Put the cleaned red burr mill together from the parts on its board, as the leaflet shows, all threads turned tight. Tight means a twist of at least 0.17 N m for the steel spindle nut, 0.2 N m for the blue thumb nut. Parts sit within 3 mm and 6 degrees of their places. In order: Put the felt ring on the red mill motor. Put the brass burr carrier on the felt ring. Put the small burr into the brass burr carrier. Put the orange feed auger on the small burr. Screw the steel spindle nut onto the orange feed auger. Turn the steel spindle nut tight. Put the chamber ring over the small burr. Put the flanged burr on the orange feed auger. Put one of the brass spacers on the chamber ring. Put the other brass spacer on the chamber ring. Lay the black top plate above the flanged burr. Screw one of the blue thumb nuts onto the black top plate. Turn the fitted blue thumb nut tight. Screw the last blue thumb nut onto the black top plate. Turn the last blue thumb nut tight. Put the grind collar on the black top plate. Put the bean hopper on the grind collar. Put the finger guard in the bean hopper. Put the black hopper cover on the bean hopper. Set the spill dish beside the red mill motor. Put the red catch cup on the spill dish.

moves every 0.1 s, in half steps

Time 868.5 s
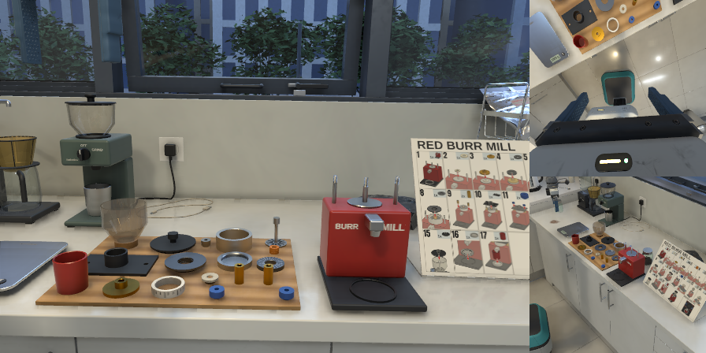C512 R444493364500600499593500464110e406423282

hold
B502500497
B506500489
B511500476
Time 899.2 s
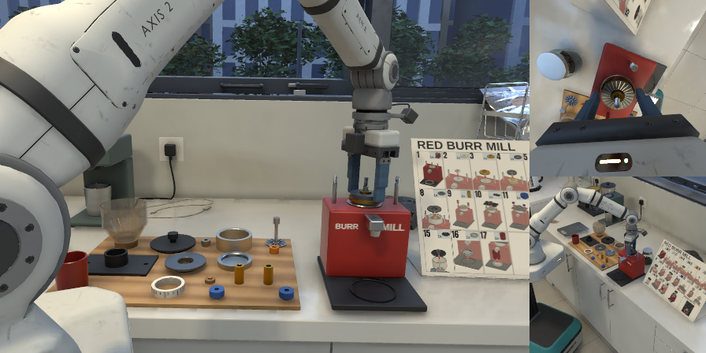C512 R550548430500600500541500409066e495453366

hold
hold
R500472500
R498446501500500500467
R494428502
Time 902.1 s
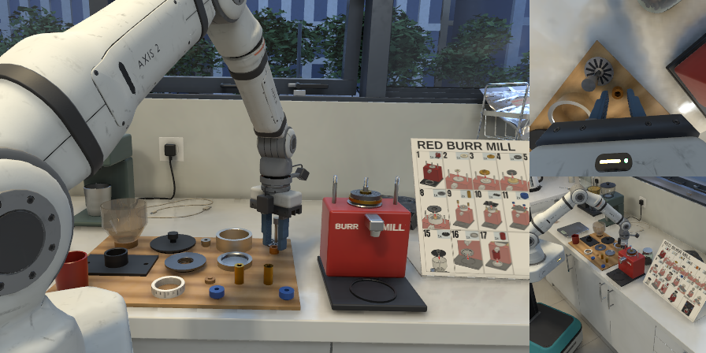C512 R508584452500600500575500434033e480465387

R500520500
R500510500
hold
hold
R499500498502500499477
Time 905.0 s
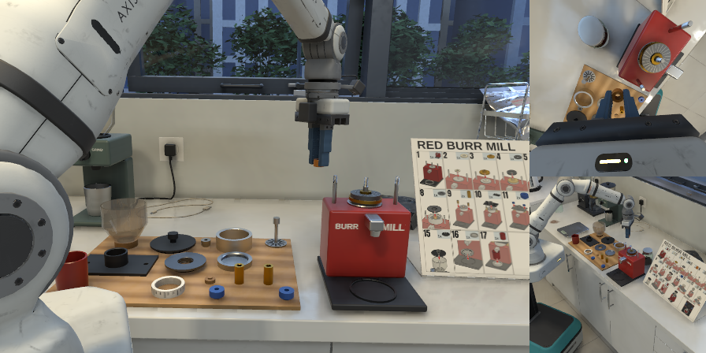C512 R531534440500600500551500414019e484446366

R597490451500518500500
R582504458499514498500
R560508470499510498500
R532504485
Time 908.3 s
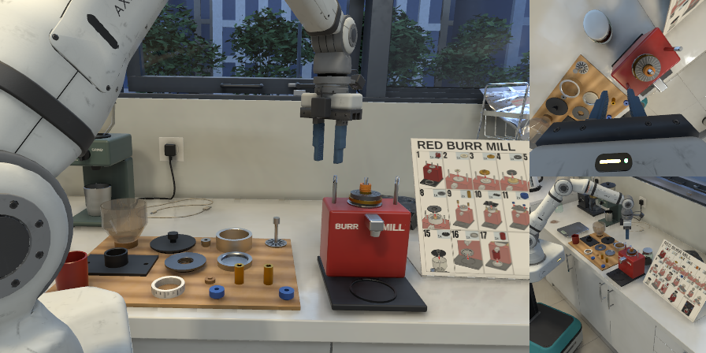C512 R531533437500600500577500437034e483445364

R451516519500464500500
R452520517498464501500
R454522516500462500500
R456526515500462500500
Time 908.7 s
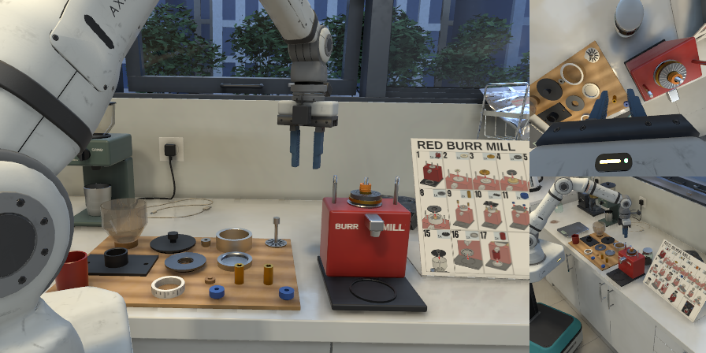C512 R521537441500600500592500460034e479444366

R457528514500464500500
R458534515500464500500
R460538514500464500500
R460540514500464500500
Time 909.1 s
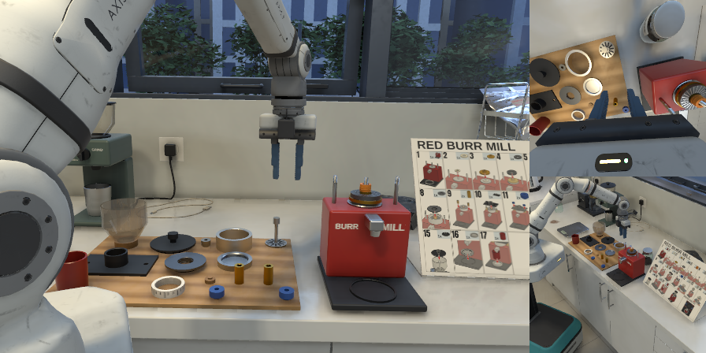C512 R512544444500600500599500487034e476446369

R461540516500462500500
R462542513500462500500
R462542513500464500500
R460540514500464500500
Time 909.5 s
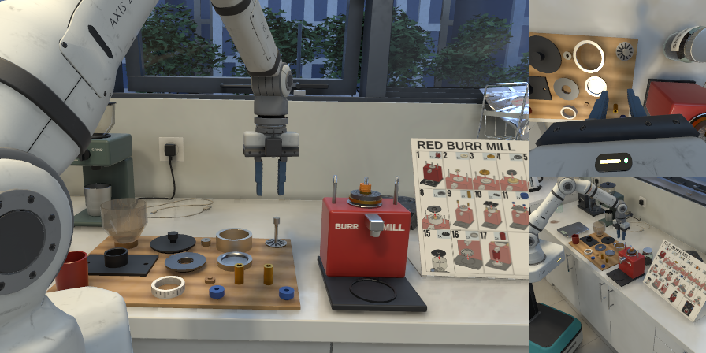C512 R503553447500600500599500516034e473448374

R458536515501464502500
R457536514501464502500
R456534515500462500500
R455532518500462500500
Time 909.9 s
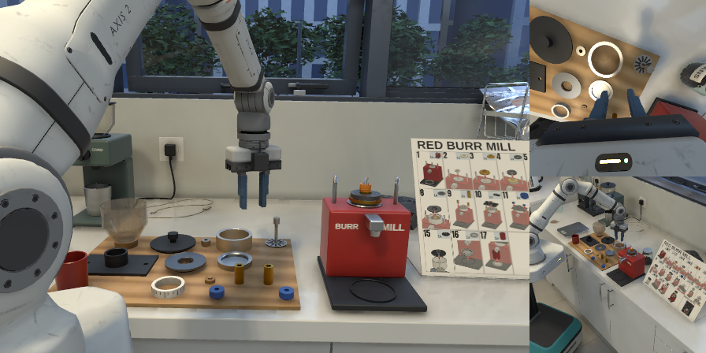C512 R494561451500600500590500543034e470451378

R454532516500464500500
R454530516500464500500
R451526516500464500500
R450526517500464500500
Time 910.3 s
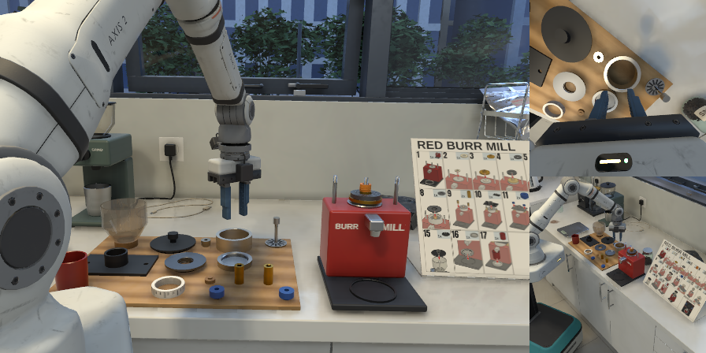C512 R484568454500600500575500566034e466454383

R451524519502464499500
R450522517502462499500
R450522517500462500500
R452520517501466502500
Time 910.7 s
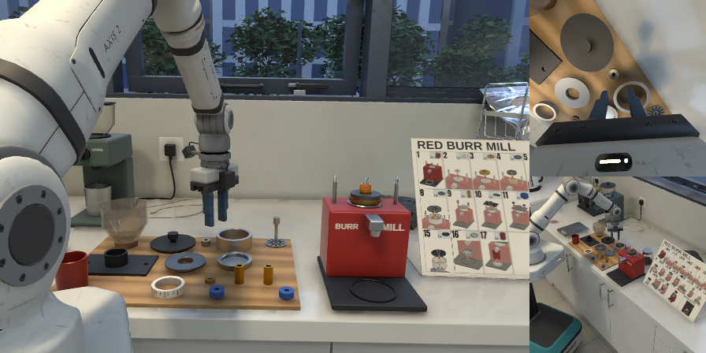C512 R473573458501600500554500584034e461458387

R457516514501470502500
R475508507500482500500
hold
R500500500
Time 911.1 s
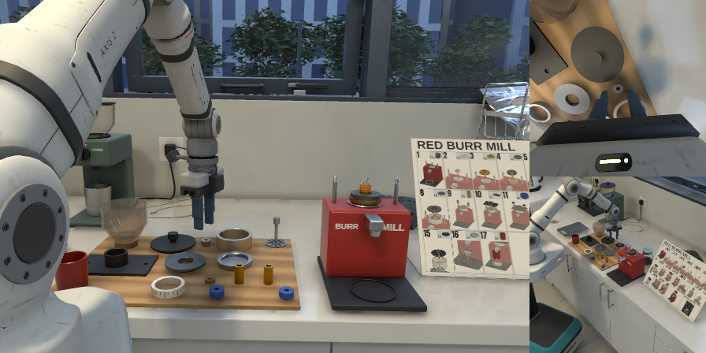C512 R467575460500600500541500591034e458459389

hold
R500502500
R503516500
R506532498
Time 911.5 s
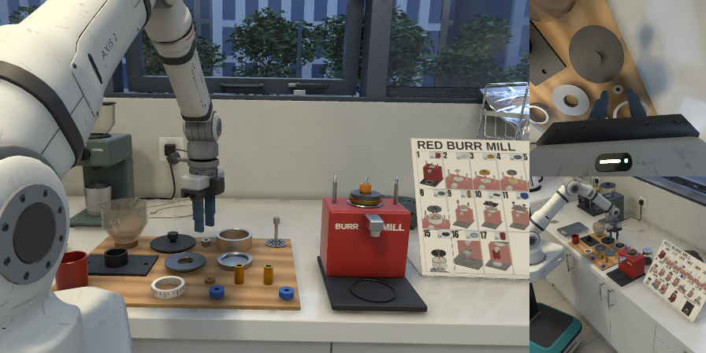C512 R468578460500600500541500591034e458460389

R504540499
R502538499
R500530500
R500522500
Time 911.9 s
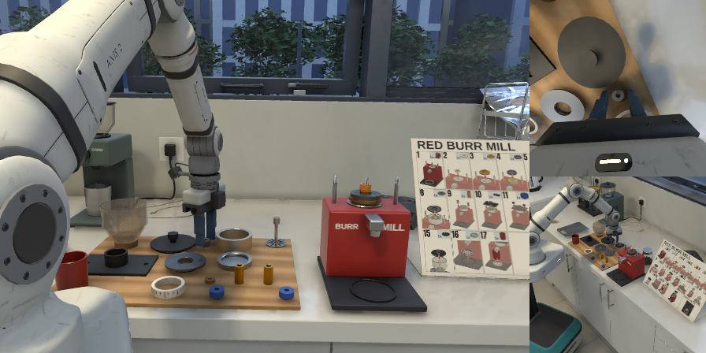C512 R468585460500600500541500591034e459464392

R500510500
hold
hold
R500500500500502500478
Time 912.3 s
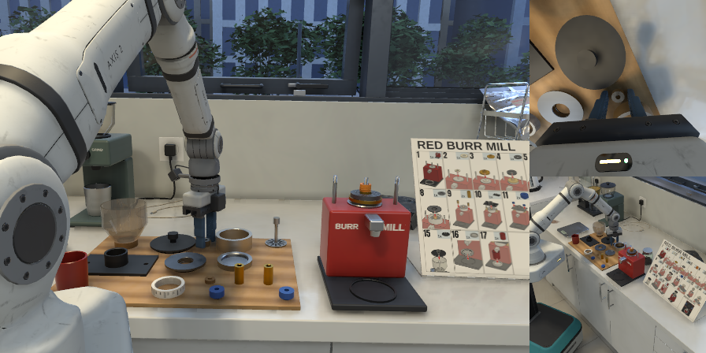C512 R468586460500600500541500591034e459465393

hold
R500500500500500500500
hold
hold
hold
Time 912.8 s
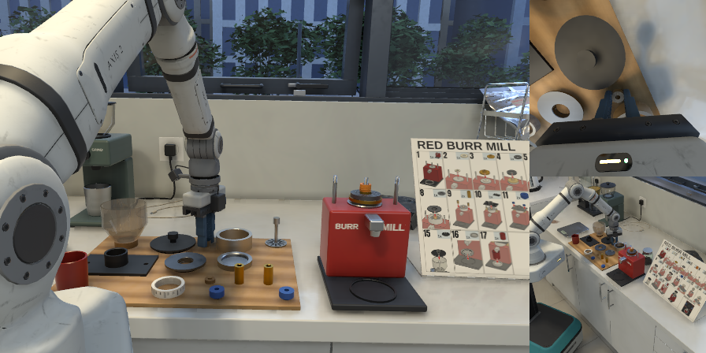C512 R468586460500600500542500591021e459465393

R500496500
R500484500
R500470500
R500458500
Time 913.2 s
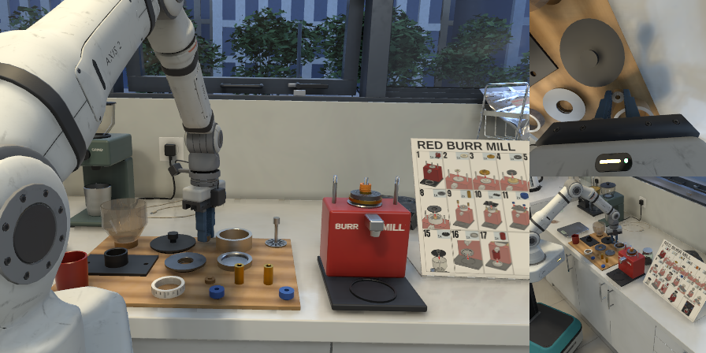C512 R468582460500600500542500591021e459463391

R500454500
R500468500
R500488500
hold
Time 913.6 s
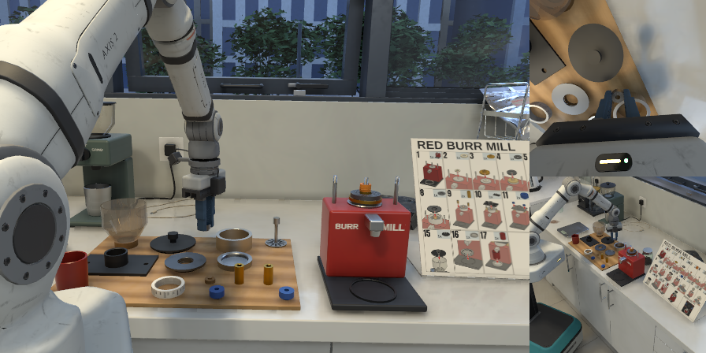C512 R468577460500600500542500591021e459460389

hold
R521478491500492500500
R543456484500482500500
R564438477500476500500
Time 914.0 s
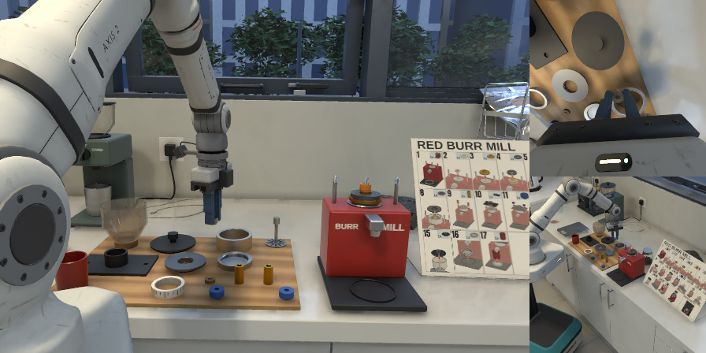C512 R474570458500600500534500594021e461457386

R576430473500472500500
R582430471500470500500
R585434468499470498500
R589438467499470498500
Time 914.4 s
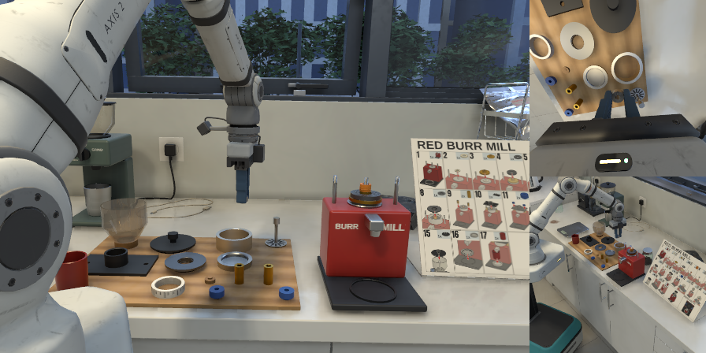C512 R492556451500600500512500599021e468450377

R592440468500470500500
R592444468500470500500
R592444468499470498500
R592444468499470498500
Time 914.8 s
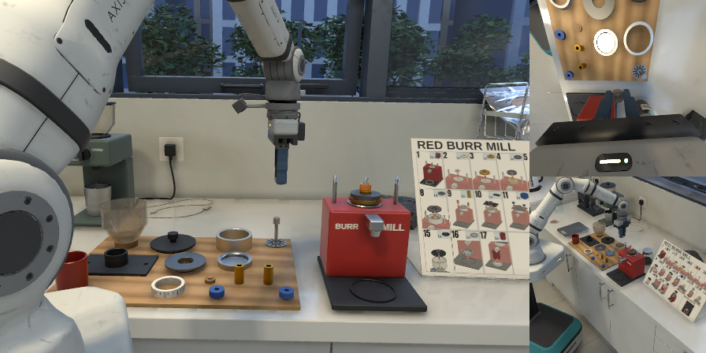C512 R512543444500600500489500599021e475446370

R593446466499472498500
R595452465500470500500
R598460466500470500500
R601472463499470498500
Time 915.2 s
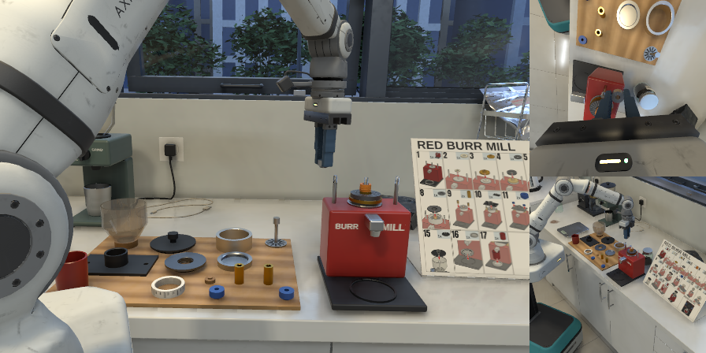C512 R533534436499600500467500594021e483445364

R599486464499470498500
R583498470502474499500
R564504477502482499500
R534502488499490498500
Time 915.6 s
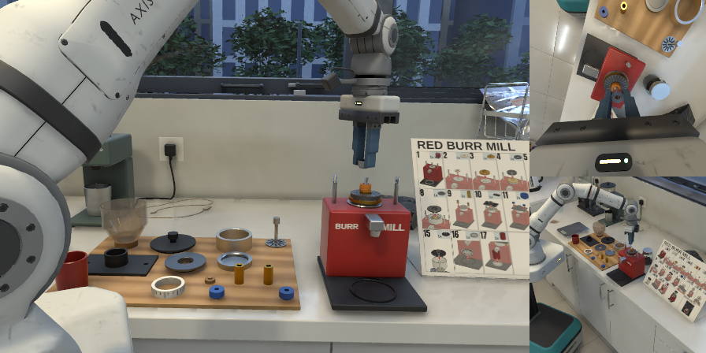C512 R550533430500600500451500587021e492448363

hold
hold
hold
R502510499
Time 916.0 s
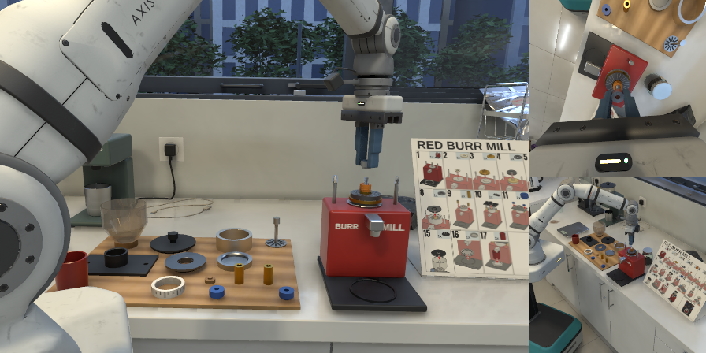C512 R550533430500600500451500587021e492449363

R503522500
R501524502
R500518500
R499516498
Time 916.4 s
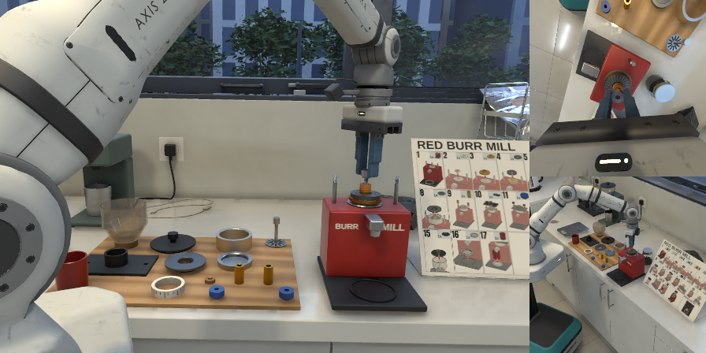C512 R550538430500600499451500587021e493450364

R499516498
R500510500
R499502498500500500500
hold
hold
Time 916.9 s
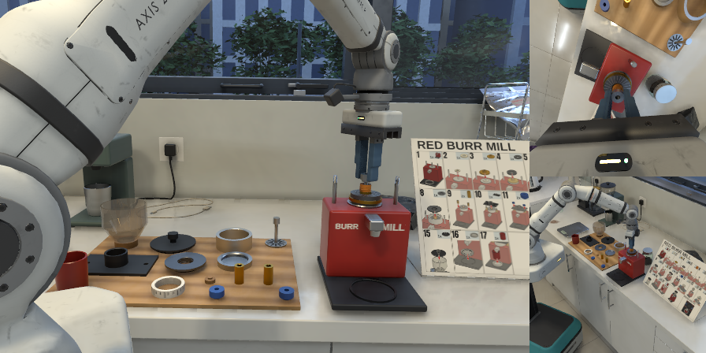C512 R550540431500600500451500587021e494450364

R499502498500546500500
R499502498500590500500
R499502498501606502500
R499502498501608502500
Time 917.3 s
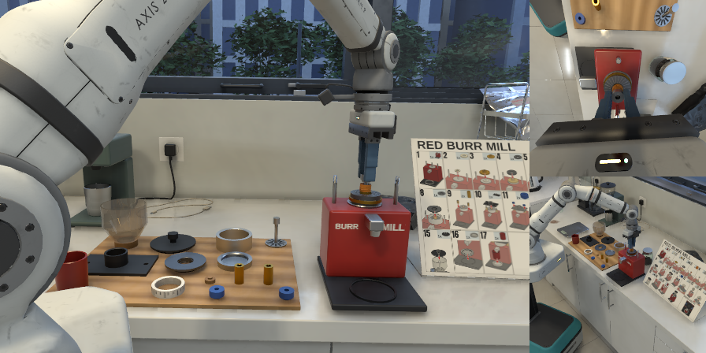C512 R550540431500600500501500600021e493450364

R499502498500610503500
R499502498500610503500
R499502498501608502500
R499502498500608500500
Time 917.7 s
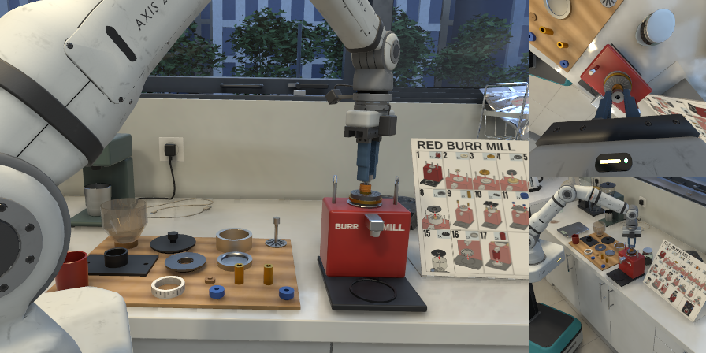C512 R550540431500600500573500568021e494450364

R499502498498608501500
R499502498501610502500
R499502498501610502500
R499502498500608503500
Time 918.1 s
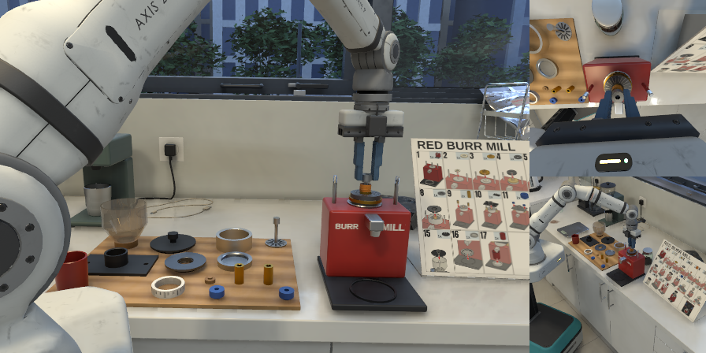C512 R550540431500600500600500494021e493450364

R499502498500608503500
R499502498501608502500
R499502498501610502500
R499502498500610503500
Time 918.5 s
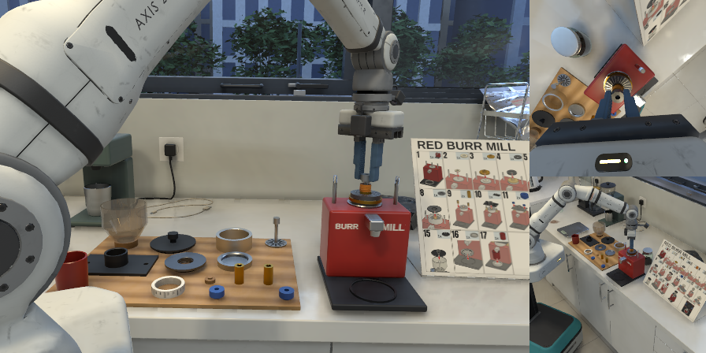C512 R550540431500600500564500423021e493450364

R499500498500608503500
R499500498501608502500
R499500498501608502500
R499500498501608502500
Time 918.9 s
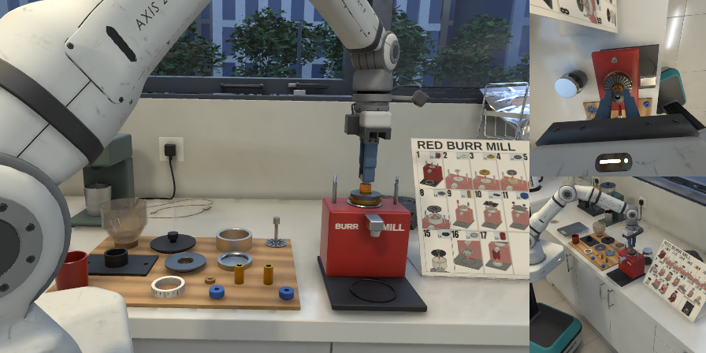C512 R550540431500600500488500401021e494450364

R499500498501608502500
R499500498501608502500
R499500498501608502500
R499500498501606502500
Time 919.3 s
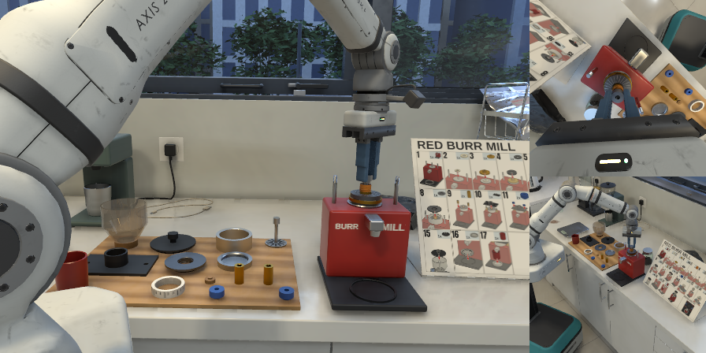C512 R550540431500600500420500440021e494450364

R499500498501606502500
R499500498500608500500
R499500498500608500500
R499500498501600502510
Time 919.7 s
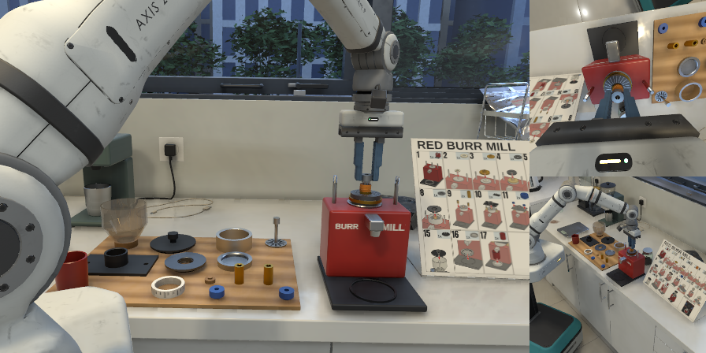C512 R550540431500600500401500516021e494450364

R499500498501562502508
R499500498500522500500
R500500500500504500500
R500500500500492500500
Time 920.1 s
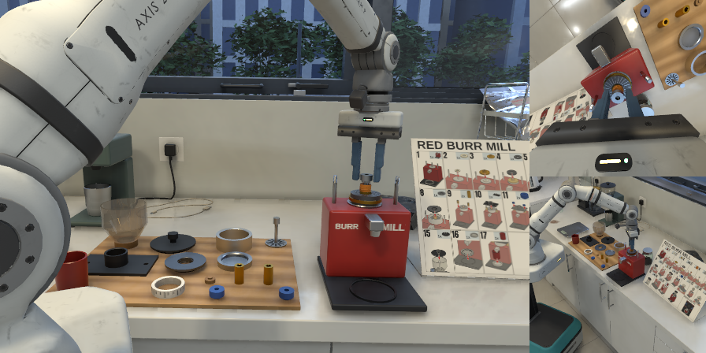C512 R550540430500600500410500543029e494450364

R500500500500454500500
R500498500500412500500
R500498500500394500500
R500500500500390500500
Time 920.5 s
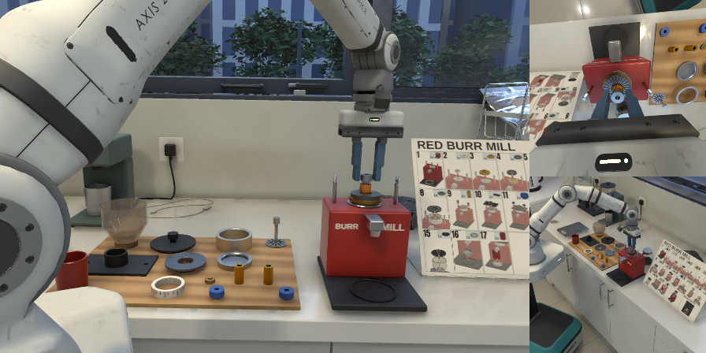C512 R550540430500600500400500490029e494450364

R500500500499390498500
R500500500499390498500
R500498500500390500500
R500498500500390500500
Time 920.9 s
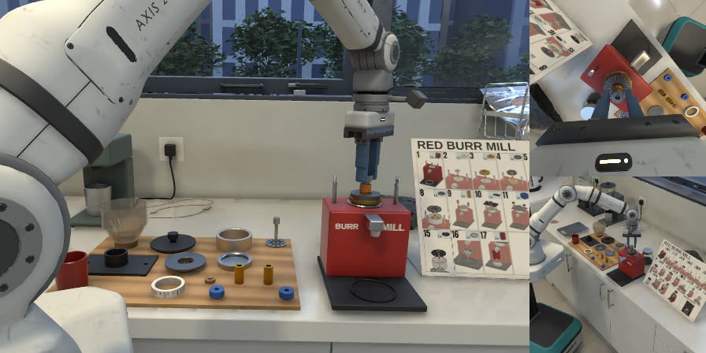C512 R550540430500600500440500420029e494451364

R500500500500390500500
R499500498500388500500
R499500498500388500500
R500498500500390500500
